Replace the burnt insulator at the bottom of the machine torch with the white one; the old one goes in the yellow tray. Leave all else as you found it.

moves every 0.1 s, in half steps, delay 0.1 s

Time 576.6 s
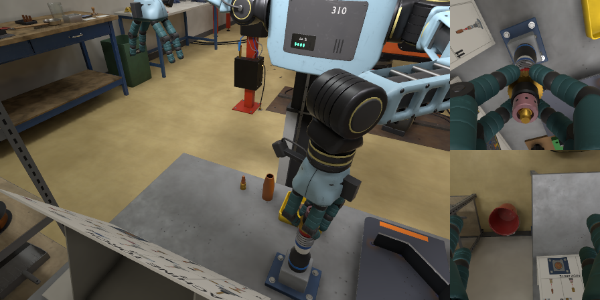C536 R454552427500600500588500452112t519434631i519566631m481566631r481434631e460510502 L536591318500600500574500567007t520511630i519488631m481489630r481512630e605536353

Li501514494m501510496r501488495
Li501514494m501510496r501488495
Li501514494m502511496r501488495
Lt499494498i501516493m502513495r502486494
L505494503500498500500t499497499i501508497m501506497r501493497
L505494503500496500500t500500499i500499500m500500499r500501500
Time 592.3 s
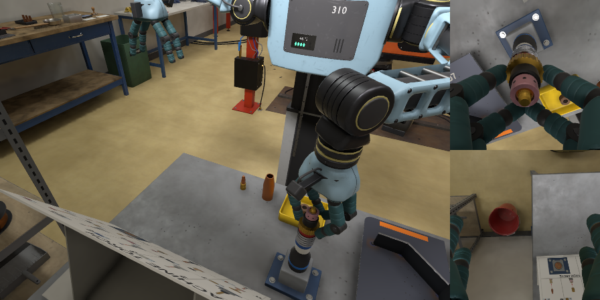C536 R454552427500600500588500452112t519434631i519566631m481566631r481434631e460509502 L540592320500600500451500587027t519521631i519478631m481494626r481506626e610538352

L507498486500600500500
L504498491500564500500
hold
hold
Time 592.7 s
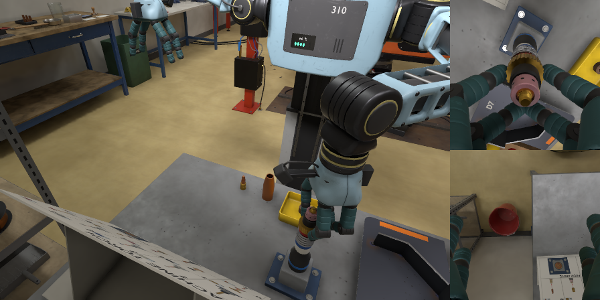C536 R454552427500600500588500452112t519434631i519566631m481566631r481434631e460509502 L541592318500600500501500600027t519522631i519478631m481494626r481506626e610537352

hold
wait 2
Lt499491498i500514496m500505498r500495498
Lt500499500i500499500m500499500r500499500
Lt500502500i500498500m500498500r500502500
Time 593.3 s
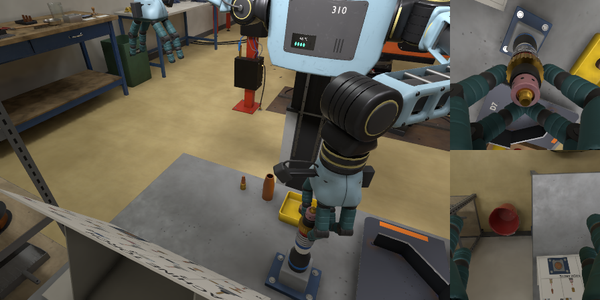C536 R454552427500600500588500452112t519434631i519566631m481566631r481434631e460509502 L541592318500600500504500600028t520522631i519478631m481494626r481506626e610537352

Lt500504500i500496500m500496500r500504500
Lt500507500i500494500m500488502r500514502
Lt499507500i500494500m500485504r500516504
Lt499502500i500498500m500485504r500515504
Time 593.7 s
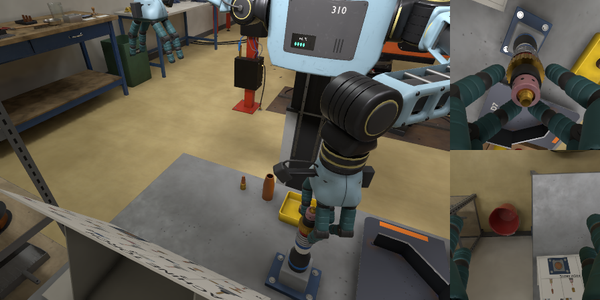C536 R454552427500600500588500452112t519434631i519566631m481566631r481434631e460509502 L541592318500600500505500600041t519529631i519472631m481484628r481516628e610537352

Lm500489503r500510503
L503486502m500493501r500507501
L503466502
L503440502
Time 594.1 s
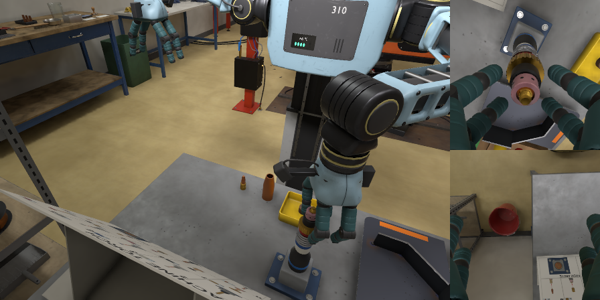C536 R454552427500600500588500452112t519434631i519566631m481566631r481434631e460510502 L541591318500600500505500600041t519529631i519471631m481474631r481526631e610537352

L503420502
L497416518500492500500m500499500
L489424548500476500500
L475444585500458500500
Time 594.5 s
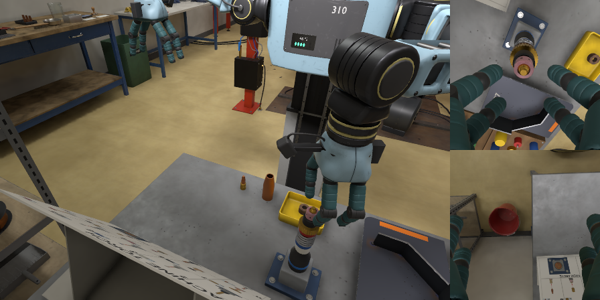C536 R454552427500600500588500452112t519434631i519566631m481566631r481434631e460510502 L541579319500600500503500600041t519529631i519471631m481473631r481528631e610532352

L465468617500440500500
L460494635500426500500
L456518645503416499500
L454538643503408499500
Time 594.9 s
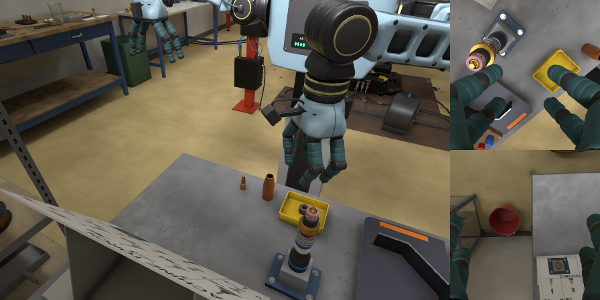C536 R454552427500600500588500452112t519434631i519566631m481566631r481434631e460509502 L535574337500600499471501596041t519529631i519471631m481472631r481528631e610530352

L452554639503402499500
L451566634502398501500
L452574629502396501500
L452582622502394501500
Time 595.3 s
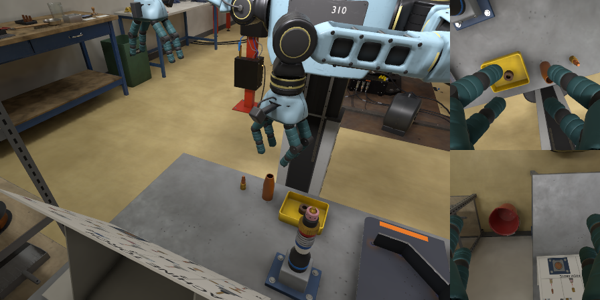C536 R454552427500600500588500452112t519434631i519566631m481566631r481434631e460509502 L526585361501600499421501561041t519529631i519471631m481472631r481528631e602535354

L451588619502394501500
L451596612502396501500
L453602606501400503500
L459608594501408503500
